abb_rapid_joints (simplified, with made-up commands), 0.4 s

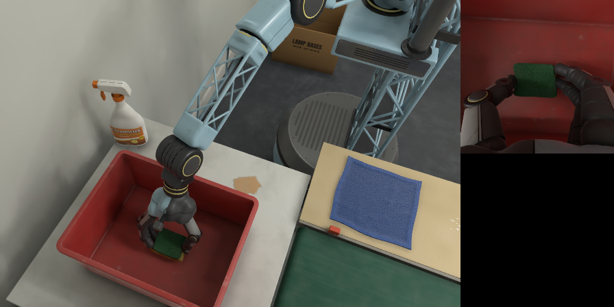R joints -60 72 16 50 -7 37 67, 414 942 43, 0 41 -91, 100 0 -1, 71, tips 0 -51 176, 30 40 178, 0 44 178, -30 105 172. Torso joints 473. Camera 163 1218 1014, 17 -52 -84, -93 -37 3
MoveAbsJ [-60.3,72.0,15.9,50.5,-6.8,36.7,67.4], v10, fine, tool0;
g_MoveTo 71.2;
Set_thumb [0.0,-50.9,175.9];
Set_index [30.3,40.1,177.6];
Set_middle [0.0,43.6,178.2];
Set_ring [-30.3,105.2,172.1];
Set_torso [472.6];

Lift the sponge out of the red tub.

MoveAbsJ [-60.0,64.9,15.8,54.0,-6.0,40.3,68.2], v300, fine, tool0;
g_MoveTo 55.5;
Set_thumb [0.0,-47.4,176.0];
Set_index [30.3,38.3,177.4];
Set_middle [0.0,39.2,178.2];
Set_ring [-30.3,113.7,166.1];
